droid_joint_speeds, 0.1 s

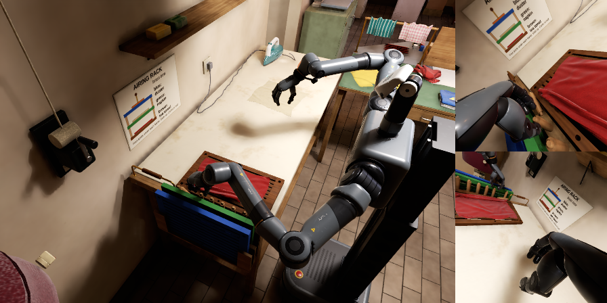R joints 91 109 -81 133 105 -49 8, 500 -258 1081, 0 0 -100, 81 58 0, 40, tips 17 19 124, 26 75 125, 6 75 125, -15 75 121. L joints 28 70 -27 108 59 -63 28, 621 328 949, 0 0 -100, -99 17 0, 27, tips 17 -25 124, 25 -69 125, 6 -68 124, -13 -40 67. Torso joints 631. Base. Camera 169 935 1885, 35 -64 -69, -88 -48 0

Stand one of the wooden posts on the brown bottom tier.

[-0.01, -0.02, 0.00, -0.01, -0.01, 0.01, 0.01, 0.58, 0.000, 0.000, 0.000, 0.000, 0.000, 0.000, 0.000, 0.000, 0.000, 0.000, 0.000, 0.000, 0.01, -0.01, -0.01, -0.02, 0.00, 0.00, -0.01, 0.72, 0.000, 0.000, 0.000, 0.000, 0.000, 0.000, 0.000, 0.000, 0.000, 0.000, 0.000, 0.000, 0.000, 0.000, 0.000, 0.00]
